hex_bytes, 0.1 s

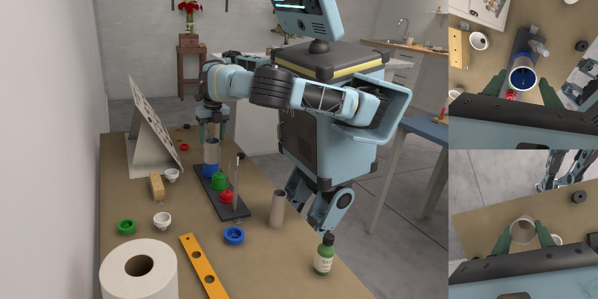R 5 508 1309, 28 96 10, 34 0 -94, 48. L -25 459 1004, 0 100 0, 90 0 44, 68. Base. Camera 1513, 2 45 89, 100 -4 0

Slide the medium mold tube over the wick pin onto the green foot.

7ED8C07697DC7FB87A9C17B980976C8007E2790613800800800
